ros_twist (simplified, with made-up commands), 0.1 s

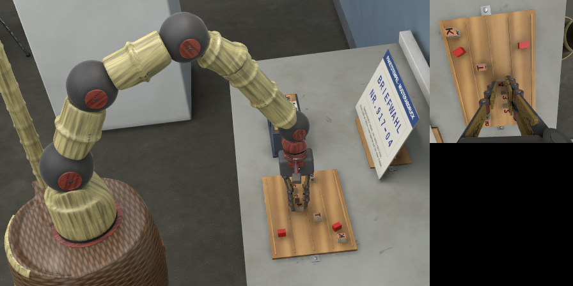R 604 -73 37, 0 -1 -100, -90 44 0, 21. Camera 6 -1232 1385, 24 73 -64, 90 -41 -13

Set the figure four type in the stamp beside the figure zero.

twist: {linear: {x: 0.001, y: -0.003, z: 0.048}, angular: {x: 0.00, y: 0.00, z: 0.00}}
gripper: {position: 0.013}
